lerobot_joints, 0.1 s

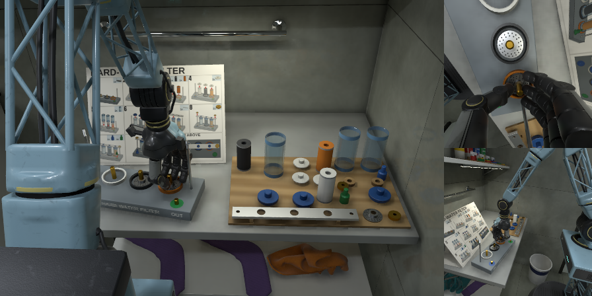R joints -2 27 -4 124 -1 25 22, 600 -28 68, 6 -4 -100, 91 -40 7, 14, tips 0 -20 176, 30 17 178, 0 18 179, -30 18 178. Torso joints 466. Base. Camera -258 -245 780, 81 7 -58, 6 -100 -3
{"j1.pos": -1.8, "j2.pos": 27.5, "j3.pos": -4.3, "j4.pos": 124.4, "j5.pos": -0.6, "j6.pos": 24.8, "j7.pos": 22.3, "grip.pos": 9, "thumb_x.pos": 0.0, "thumb_y.pos": -19.6, "thumb_z.pos": 175.8, "index_x.pos": 30.3, "index_y.pos": 17.3, "index_z.pos": 177.9, "middle_x.pos": 0.0, "middle_y.pos": 18.1, "middle_z.pos": 178.5, "ring_x.pos": -30.3, "ring_y.pos": 17.7, "ring_z.pos": 178.2, "t1.pos": 466.1, "forward.pos": 0.0, "left.pos": 0.0, "turn_left.pos": 0.0}

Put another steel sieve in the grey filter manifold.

{"j1.pos": -1.7, "j2.pos": 27.4, "j3.pos": -4.2, "j4.pos": 124.2, "j5.pos": -0.6, "j6.pos": 25.0, "j7.pos": 22.2, "grip.pos": 21, "thumb_x.pos": 0.0, "thumb_y.pos": -30.6, "thumb_z.pos": 175.8, "index_x.pos": 30.3, "index_y.pos": 29.3, "index_z.pos": 177.9, "middle_x.pos": 0.0, "middle_y.pos": 28.1, "middle_z.pos": 176.5, "ring_x.pos": -30.3, "ring_y.pos": 27.7, "ring_z.pos": 178.2, "t1.pos": 466.0, "forward.pos": 0.1, "left.pos": 0.0, "turn_left.pos": 0.0}
